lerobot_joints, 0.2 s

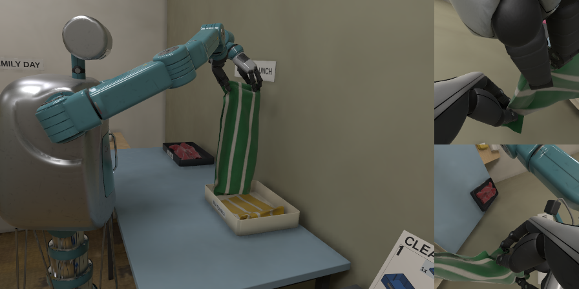R joints 122 -3 -82 55 102 -64 -35, 548 127 455, 50 -1 -87, 2 100 0, 0, tips 14 37 124, 23 51 125, 1 51 127. L joints 114 21 -71 52 91 -74 -47, 659 145 457, 47 16 -87, -34 94 0, 0, tips 15 -36 126, 20 -52 126, 4 -50 126. Torso joints 345. Base. Camera 234 -1094 551, 22 94 -24, 97 -22 5
{"right_j1.pos": 121.5, "right_j2.pos": -3.3, "right_j3.pos": -81.6, "right_j4.pos": 55.0, "right_j5.pos": 102.1, "right_j6.pos": -64.2, "right_j7.pos": -35.4, "right_grip.pos": 0, "right_thumb_x.pos": 14.2, "right_thumb_y.pos": 37.5, "right_thumb_z.pos": 124.4, "right_index_x.pos": 22.6, "right_index_y.pos": 50.6, "right_index_z.pos": 124.8, "right_middle_x.pos": 1.1, "right_middle_y.pos": 50.8, "right_middle_z.pos": 127.2, "left_j1.pos": 113.5, "left_j2.pos": 21.2, "left_j3.pos": -70.8, "left_j4.pos": 52.3, "left_j5.pos": 90.8, "left_j6.pos": -74.3, "left_j7.pos": -46.5, "left_grip.pos": 0, "left_thumb_x.pos": 15.4, "left_thumb_y.pos": -36.0, "left_thumb_z.pos": 125.6, "left_index_x.pos": 20.5, "left_index_y.pos": -51.8, "left_index_z.pos": 126.0, "left_middle_x.pos": 3.7, "left_middle_y.pos": -49.9, "left_middle_z.pos": 125.5, "t1.pos": 345.3, "forward.pos": 0.0, "left.pos": 0.0, "turn_left.pos": 0.0}

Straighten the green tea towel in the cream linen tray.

{"right_j1.pos": 122.8, "right_j2.pos": -6.4, "right_j3.pos": -80.7, "right_j4.pos": 50.3, "right_j5.pos": 102.6, "right_j6.pos": -65.4, "right_j7.pos": -36.6, "right_grip.pos": 0, "right_thumb_x.pos": 18.3, "right_thumb_y.pos": 64.2, "right_thumb_z.pos": 112.8, "right_index_x.pos": 19.6, "right_index_y.pos": 36.2, "right_index_z.pos": 118.0, "right_middle_x.pos": 4.6, "right_middle_y.pos": 38.3, "right_middle_z.pos": 120.1, "left_j1.pos": 115.4, "left_j2.pos": 21.7, "left_j3.pos": -72.2, "left_j4.pos": 50.3, "left_j5.pos": 93.0, "left_j6.pos": -74.9, "left_j7.pos": -48.5, "left_grip.pos": 0, "left_thumb_x.pos": 18.8, "left_thumb_y.pos": -67.9, "left_thumb_z.pos": 111.7, "left_index_x.pos": 19.2, "left_index_y.pos": -30.8, "left_index_z.pos": 116.1, "left_middle_x.pos": 4.8, "left_middle_y.pos": -40.0, "left_middle_z.pos": 120.1, "t1.pos": 345.0, "forward.pos": 0.1, "left.pos": -0.3, "turn_left.pos": 0.0}
